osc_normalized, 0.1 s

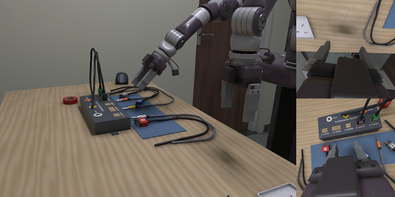R 649 30 116, 68 11 -73, 15 -99 0, 52. L 459 397 131, 1 0 -100, 0 -100 0, 94. Camera 839 950 366, -23 -92 -31, -97 24 1

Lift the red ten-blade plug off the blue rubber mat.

[0.023, 0.163, -0.023, 0.004, 0.018, -0.007, -0.10, -0.001, 0.000, 0.000, 0.000, 0.000, 0.000, -1.00]
